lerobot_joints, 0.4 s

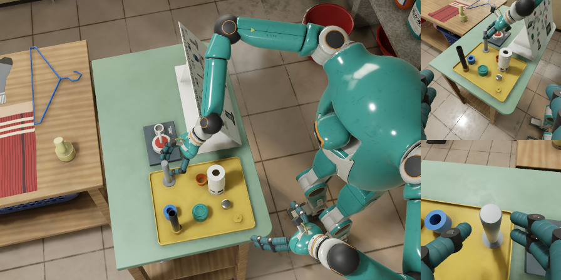R joints 98 59 -105 99 -137 49 3, 626 -222 136, 69 -5 -73, -6 -100 1, 45, tips 0 -32 145, 12 31 147, -12 31 147. L joints 52 64 -4 107 -72 82 -115, 464 190 384, 26 -77 -59, -95 -30 -4, 126, tips 0 75 145, 12 -74 147, -12 -74 147. Torso joints 479. Base. Camera 774 521 1660, -18 -44 -88, -90 44 -3
{"right_j1.pos": 97.8, "right_j2.pos": 58.9, "right_j3.pos": -105.4, "right_j4.pos": 99.4, "right_j5.pos": -136.8, "right_j6.pos": 49.2, "right_j7.pos": 2.7, "right_grip.pos": 36, "right_thumb_x.pos": 0.0, "right_thumb_y.pos": -31.6, "right_thumb_z.pos": 145.2, "right_index_x.pos": 11.5, "right_index_y.pos": 30.5, "right_index_z.pos": 146.7, "right_middle_x.pos": -11.5, "right_middle_y.pos": 30.8, "right_middle_z.pos": 146.9, "left_j1.pos": 52.2, "left_j2.pos": 63.6, "left_j3.pos": -3.5, "left_j4.pos": 107.3, "left_j5.pos": -72.3, "left_j6.pos": 81.7, "left_j7.pos": -114.9, "left_grip.pos": 100, "left_thumb_x.pos": 0.0, "left_thumb_y.pos": 75.1, "left_thumb_z.pos": 145.4, "left_index_x.pos": 11.5, "left_index_y.pos": -74.1, "left_index_z.pos": 146.5, "left_middle_x.pos": -11.5, "left_middle_y.pos": -74.1, "left_middle_z.pos": 146.5, "t1.pos": 478.6, "forward.pos": 0.0, "left.pos": 0.0, "turn_left.pos": 0.0}

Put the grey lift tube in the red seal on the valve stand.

{"right_j1.pos": 97.0, "right_j2.pos": 57.9, "right_j3.pos": -105.3, "right_j4.pos": 97.4, "right_j5.pos": -137.0, "right_j6.pos": 48.2, "right_j7.pos": 2.4, "right_grip.pos": 28, "right_thumb_x.pos": 0.0, "right_thumb_y.pos": -28.1, "right_thumb_z.pos": 145.6, "right_index_x.pos": 11.5, "right_index_y.pos": 26.6, "right_index_z.pos": 146.7, "right_middle_x.pos": -11.5, "right_middle_y.pos": 27.0, "right_middle_z.pos": 146.8, "left_j1.pos": 52.2, "left_j2.pos": 63.6, "left_j3.pos": -3.5, "left_j4.pos": 107.3, "left_j5.pos": -72.3, "left_j6.pos": 81.7, "left_j7.pos": -114.9, "left_grip.pos": 100, "left_thumb_x.pos": 0.0, "left_thumb_y.pos": 75.2, "left_thumb_z.pos": 145.4, "left_index_x.pos": 11.5, "left_index_y.pos": -74.1, "left_index_z.pos": 146.5, "left_middle_x.pos": -11.5, "left_middle_y.pos": -74.1, "left_middle_z.pos": 146.5, "t1.pos": 478.6, "forward.pos": -0.1, "left.pos": 0.1, "turn_left.pos": 0.0}
